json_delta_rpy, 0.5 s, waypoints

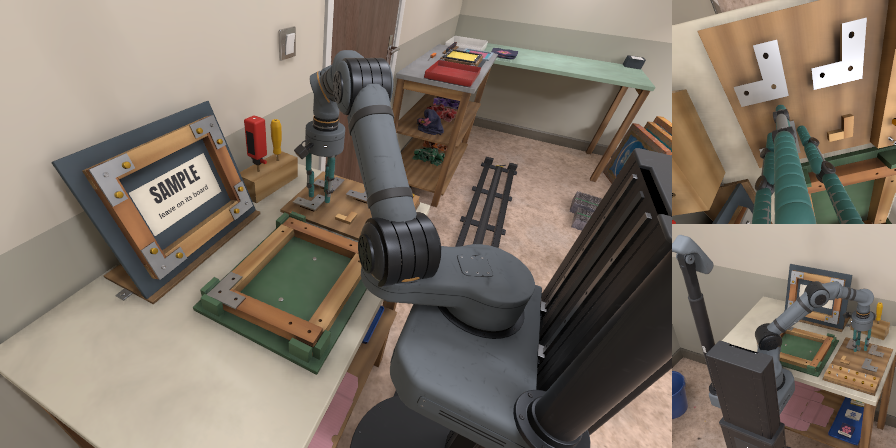R 515 -268 25, 1 0 -100, -86 -50 -1, 44. Base. Camera 124 487 582, 32 -72 -62, -89 -46 7

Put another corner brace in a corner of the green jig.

{"arm": {"position": {"x": -0.7, "y": -0.1, "z": -3.8}, "grip": 0.23}}
